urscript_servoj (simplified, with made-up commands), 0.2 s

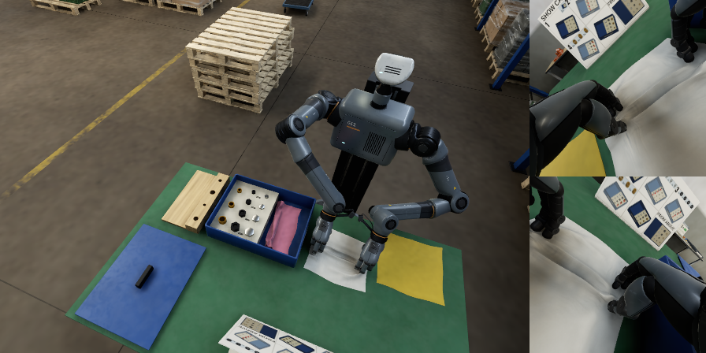R joints 100 30 -113 99 -127 54 -72, 500 21 857, 0 -1 -100, 100 6 0, 31, tips 16 29 124, 26 69 125, 6 83 125, -13 48 121. L joints 5 50 -38 125 9 -72 59, 489 199 857, 0 1 -100, -100 -6 0, 22, tips 16 -34 124, 26 -73 125, 6 -72 125, -13 -49 121. Torso joints 683. Base. Camera 1149 79 1985, -58 -31 -76, -51 86 3
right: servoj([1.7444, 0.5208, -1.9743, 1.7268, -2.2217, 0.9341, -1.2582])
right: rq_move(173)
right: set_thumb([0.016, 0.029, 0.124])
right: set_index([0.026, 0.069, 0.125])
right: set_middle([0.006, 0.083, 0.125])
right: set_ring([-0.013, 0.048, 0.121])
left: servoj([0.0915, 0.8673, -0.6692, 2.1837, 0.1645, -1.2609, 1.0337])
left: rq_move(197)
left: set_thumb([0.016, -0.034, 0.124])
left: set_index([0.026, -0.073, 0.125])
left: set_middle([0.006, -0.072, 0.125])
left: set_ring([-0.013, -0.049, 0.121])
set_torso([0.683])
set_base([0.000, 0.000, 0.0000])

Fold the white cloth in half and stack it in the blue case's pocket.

right: servoj([1.7378, 0.5154, -1.9769, 1.7112, -2.2172, 0.9276, -1.2685])
right: rq_move(218)
right: set_thumb([0.016, 0.034, 0.124])
right: set_index([0.026, 0.068, 0.124])
right: set_middle([0.006, 0.082, 0.125])
right: set_ring([-0.013, 0.055, 0.121])
left: servoj([0.0947, 0.8643, -0.6720, 2.1698, 0.1674, -1.2551, 1.0317])
left: rq_move(241)
left: set_thumb([0.017, -0.041, 0.124])
left: set_index([0.026, -0.072, 0.125])
left: set_ring([-0.013, -0.048, 0.121])
set_base([0.000, 0.000, -0.0003])
